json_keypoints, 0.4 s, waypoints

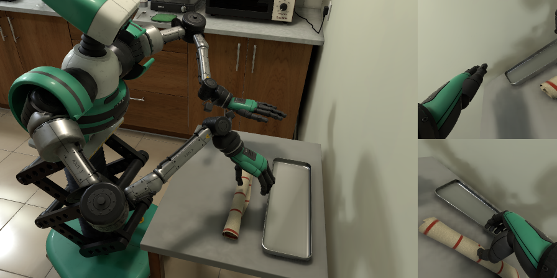R 593 -82 840, 4 2 -100, 100 5 4, 52, tips 15 13 124, 21 80 126, 4 80 125, -13 80 122, -28 83 110. L 564 177 852, 49 -3 -87, -87 -4 -49, 29, tips 55 -104 74, 27 -143 97, 4 -153 102, -17 -142 101, -40 -123 85. Base. Camera 641 -802 1505, -20 79 -59, 96 27 3
{"right": {"points": [588.9, -84.0, 960.2, 557.5, -83.8, 839.0, 629.1, -80.4, 841.6], "thumb": [15.0, 13.5, 124.4], "index": [21.0, 80.0, 125.6], "middle": [4.3, 80.4, 125.4], "ring": [-12.9, 80.2, 121.5], "little": [-27.5, 82.6, 109.6]}, "left": {"points": [505.3, 180.0, 957.1, 542.2, 175.9, 840.3, 585.3, 178.0, 864.3], "thumb": [55.2, -103.9, 74.0], "index": [26.8, -143.3, 97.2], "middle": [4.4, -153.3, 101.7], "ring": [-17.1, -141.8, 101.5], "little": [-39.7, -123.1, 85.0]}, "base": [0.0, 0.0, 0.000]}

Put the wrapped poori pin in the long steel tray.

{"right": {"points": [565.1, -89.6, 954.7, 534.8, -89.1, 833.5, 604.4, -85.9, 836.2], "thumb": [15.0, 14.5, 124.4], "index": [21.0, 79.0, 125.6], "middle": [4.3, 79.4, 125.4], "ring": [-12.9, 79.2, 121.5], "little": [-27.5, 80.7, 109.6]}, "left": {"points": [505.5, 179.7, 957.0, 542.2, 175.6, 840.2, 585.6, 177.7, 864.3], "thumb": [55.2, -104.0, 73.9], "index": [26.8, -142.6, 97.9], "middle": [4.2, -152.6, 102.5], "ring": [-17.4, -144.9, 97.4]}, "base": [-0.1, 0.1, 0.000]}
